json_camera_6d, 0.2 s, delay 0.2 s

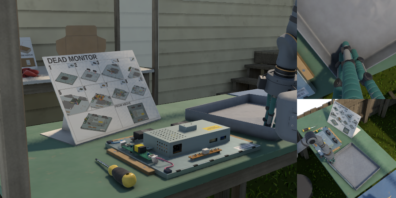R 401 103 1206, -10 90 42, 61 -28 74, 17. Base. Camera 362, 0 -98 -20
{"arm": {"position": [0.401, 0.103, 1.206], "rotation": [-0.787, -0.332, 0.520, 0.608, -0.281, 0.742], "gripper": 0.017}, "base": [0.000, 0.000, 0.000]}

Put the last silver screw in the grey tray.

{"arm": {"position": [0.394, 0.036, 1.174], "rotation": [-0.822, -0.308, 0.479, 0.561, -0.292, 0.775], "gripper": 0.017}, "base": [0.000, 0.000, 0.000]}
